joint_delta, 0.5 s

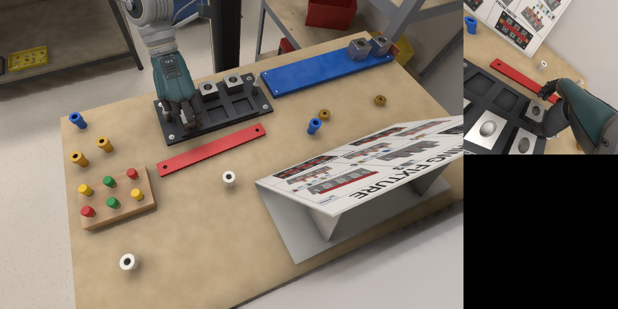R joints 97 75 -111 106 63 -46 44, 545 -335 922, -1 1 -100, 100 -1 -1, 55, tips 15 12 124, 24 82 125, 7 82 125, -10 40 65, -22 40 58. Torso joints 695. Base. Camera 920 -376 1386, -43 17 -89, 37 93 0

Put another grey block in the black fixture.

R532406516607435374702499t500500500i500501500m500501500r500500500l501499502 T496 B500500500
